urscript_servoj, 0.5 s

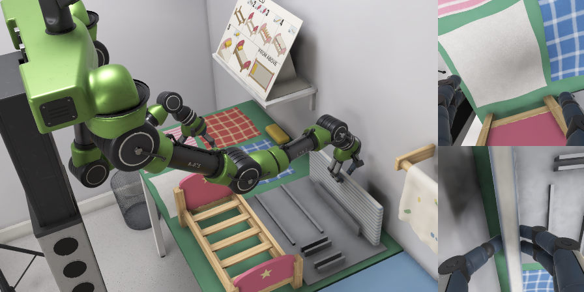R joints -9 43 49 -5 -52 -168, 771 -106 164, 0 5 -100, -100 0 0, 15, tips 0 -16 144, 12 16 146, -12 16 145. L joints 16 -17 129 25 -80 142, 394 260 159, 0 0 -100, 90 -43 0, 126, tips 0 75 145, 12 -74 147, -12 -74 147. Torso joints 688. Base. Camera -46 -1121 1292, 28 74 -61, 91 -41 -8
servoj([-0.1649, 0.7474, 0.8635, -0.0835, -0.9120, -2.9335]) # right
rq_move(225) # right
set_thumb([0.000, -0.016, 0.144]) # right
set_index([0.012, 0.016, 0.146]) # right
set_middle([-0.012, 0.016, 0.145]) # right
servoj([0.2729, -0.2990, 2.2478, 0.4407, -1.4025, 2.4765]) # left
rq_move(0) # left
set_thumb([0.000, 0.075, 0.145]) # left
set_index([0.012, -0.074, 0.147]) # left
set_middle([-0.012, -0.074, 0.147]) # left
set_torso([0.688])
set_base([0.000, 0.000, 0.0000])

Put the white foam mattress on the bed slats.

servoj([-0.1636, 0.7456, 0.8701, -0.0818, -0.9158, -2.9362]) # right
rq_move(255) # right
set_thumb([0.000, 0.002, 0.135]) # right
set_index([0.012, -0.002, 0.139]) # right
set_middle([-0.012, 0.001, 0.139]) # right
servoj([0.2746, -0.3002, 2.2488, 0.4415, -1.4026, 2.4749]) # left
set_torso([0.716])
